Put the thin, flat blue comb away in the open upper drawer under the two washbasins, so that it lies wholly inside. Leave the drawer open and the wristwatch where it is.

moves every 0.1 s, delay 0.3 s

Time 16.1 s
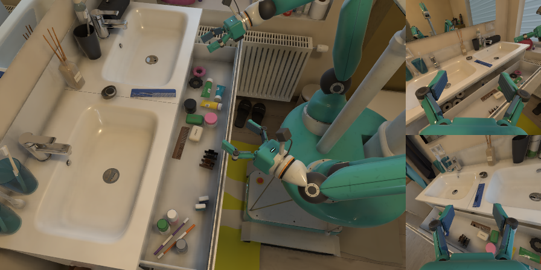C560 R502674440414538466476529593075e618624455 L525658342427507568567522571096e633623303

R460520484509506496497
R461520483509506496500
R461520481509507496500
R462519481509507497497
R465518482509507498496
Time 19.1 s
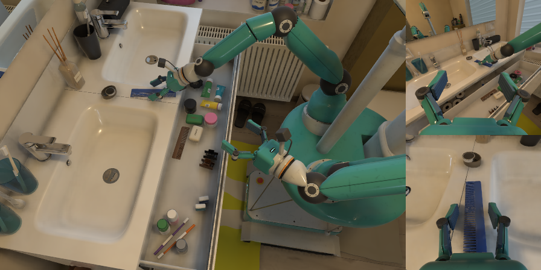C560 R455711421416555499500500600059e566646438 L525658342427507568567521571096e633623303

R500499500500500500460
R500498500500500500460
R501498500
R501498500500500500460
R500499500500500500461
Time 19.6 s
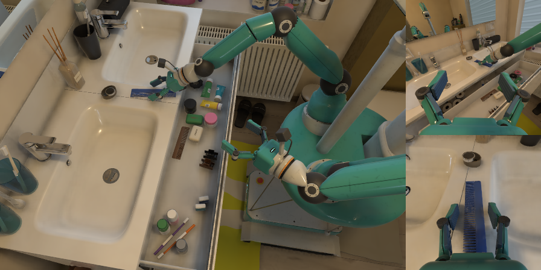C560 R455711421416555500500500600050e566646438 L525658342427507568567521571096e633623303

R500499500
hold
R501496500
R501491500
R503484499
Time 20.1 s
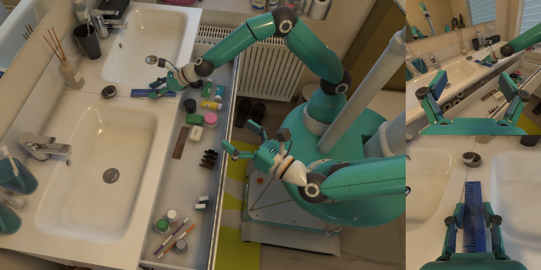C560 R455711421416555500500500600039e566646438 L525658342427507568567521571096e633623303

R506477499
R508475499
R508480498
R505488499
R502495500
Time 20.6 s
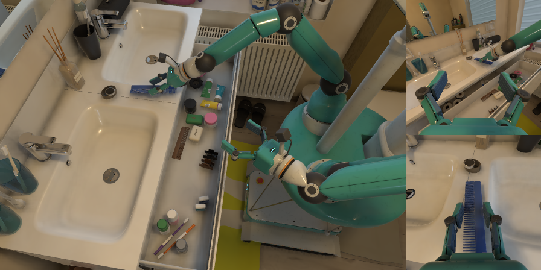C560 R458702421416555499500500600039e570642438 L525658342427507568567521571096e633623303

hold
hold
R504498496500497500500
R509498491500494500500
R516497486500489500500
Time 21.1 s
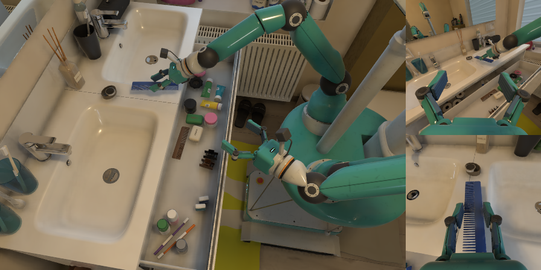C560 R459699421416555500500500600039e572640439 L525658342427507568567521571096e633623303

R522497480500485500500
R526496477500483500500
R527497475500481500500
R527497475500480500500
R527498475500480500500
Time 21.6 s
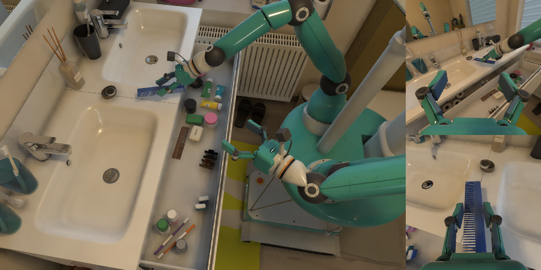C560 R468698412418555482478500598039e578636441 L525658342427507568567521571096e633623303

R528498475500481499500
R528498475500481499500
R527500474500480499500
R526502474500480500500
R523508474500481499500
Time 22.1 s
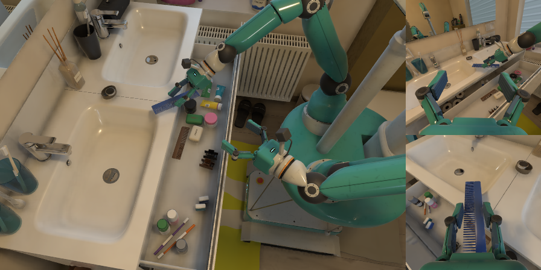C560 R483697399430555455446499584039e584632444 L525658342427507568567521571096e633623303

R520514473500481499500
R515524473501482499500
R510533474502483499500
R503542476502486499500
R498547479502489499500
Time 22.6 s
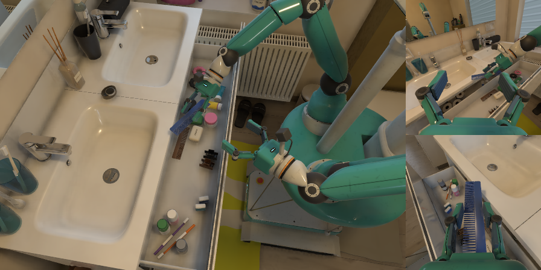C560 R494704385450556434420500560039e581634443 L525658342427507568567522571096e633623303

R494549481502491499500
R493549482503491499500
R493550482503492499500
R492550483503493499500
R492550483503492499500
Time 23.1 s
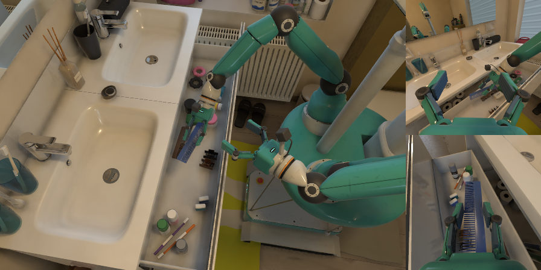C560 R493730373467560427409499541039e563649436 L525658342427507568567521571096e633623303

R491549483502493499500
R489546483502494499500
R487543484502495500500
R484538485501497500500
R482534486501499500500
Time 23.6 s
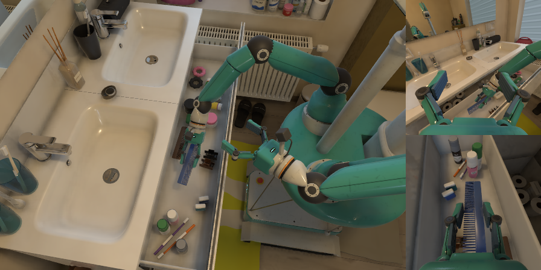C560 R488758363479565426404500527039e549672427 L525658342427507568567521571096e633623303

R482529489
R486524491
R491518495
R496514498
R498509500
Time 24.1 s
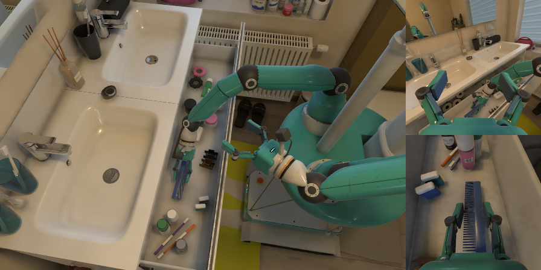C560 R480776356483566427403500523039e544695419 L525658342427507568567521571096e633623303

R499505501500500500500
R500502500
hold
hold
hold
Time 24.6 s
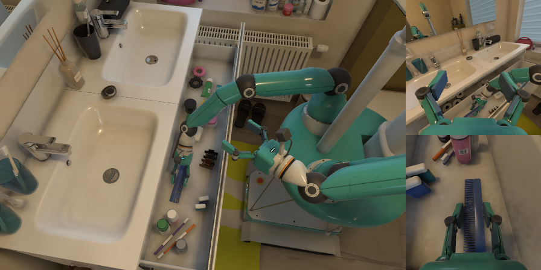C560 R479782356482566427403500524039e544701418 L525658342427507568567521571096e633623303

R500498500500500500516
hold
hold
hold
hold
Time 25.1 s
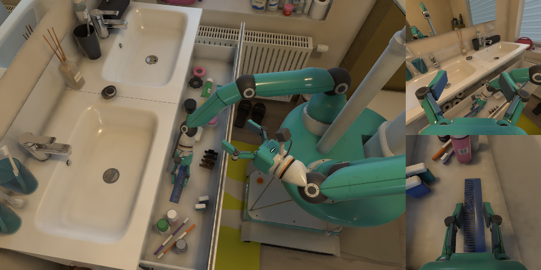C560 R479782356482566427403500524046e544701418 L525658342427507568567521571096e633623303

hold
R501495500
R502488501
R506478503
R512468507
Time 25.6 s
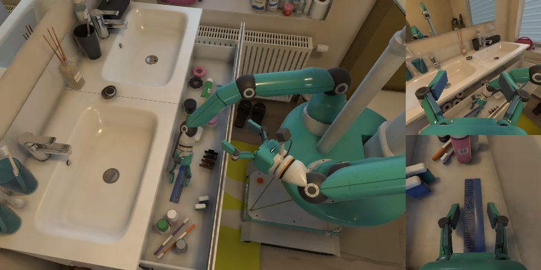C560 R479781356482566427403500524055e544700418 L525658342427507568567521571096e633623303

R517459510
R520454511
R518450508499499500500
R513447504
R508445501499499500500
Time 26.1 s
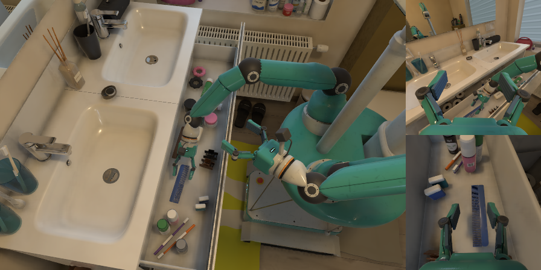C560 R485763360482566427403500524055e547679424 L525658342427507568567521571096e633623303

R505444500498500500500
R504444499498500500500
R503444499
R503443499499499500505
R503443498498499500500
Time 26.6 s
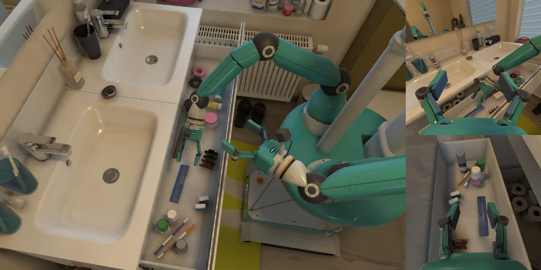C560 R489734361481563425403500524055e556658427 L525658342427507568567521571096e633623303

R503446498498500500520
R503449499498500501500
R502457499499500501530
R502468499499500500500
R501481499
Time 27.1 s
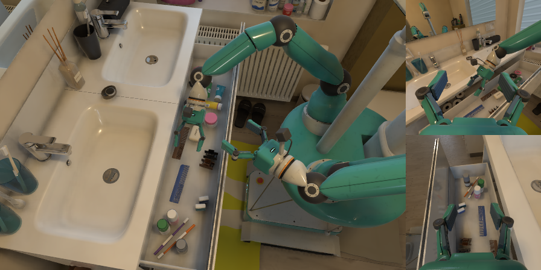C560 R491705360481561423403500524075e566645429 L525658342427507568567521571096e633623303

R500492500
hold
hold
hold
hold
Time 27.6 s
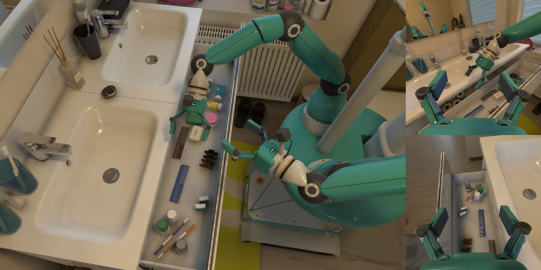C560 R491696360481561423403500524096e568642429 L525658342427507568567521571096e633623303

hold
hold
hold
hold
hold
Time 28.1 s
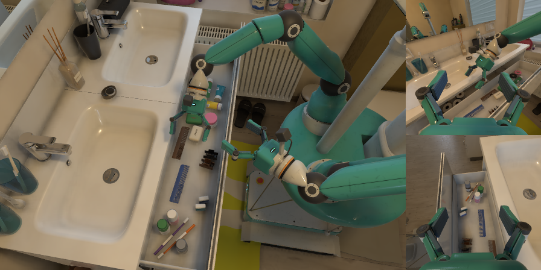C560 R491696360481561423403500524096e568642429 L525658342427507568567521571096e633623303

hold
hold
hold
hold
hold
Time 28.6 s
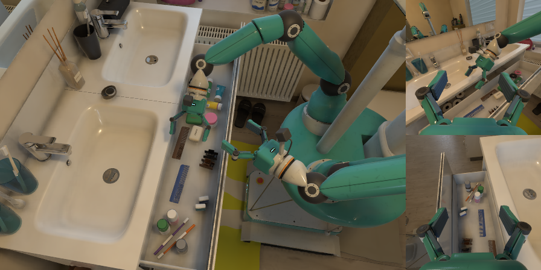C560 R491696360481561423403500524096e568642429 L525658342427507568567521571096e633623303

R501499500
hold
hold
hold
R500499500
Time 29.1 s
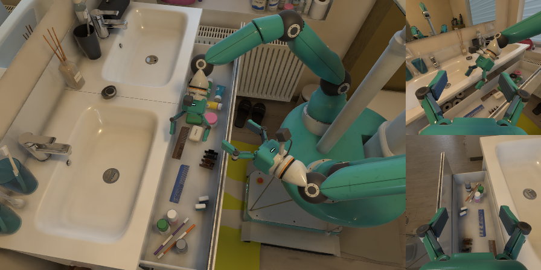C560 R492696360481561423403500524096e568642429 L525658342427507568567521571096e633623303

hold
hold
hold
hold
hold
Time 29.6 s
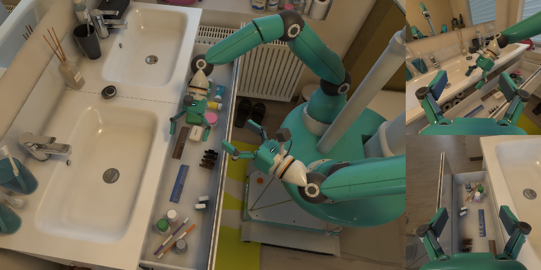C560 R492696360481561423403500524096e568642429 L525658342427507568567521571096e633623303

done
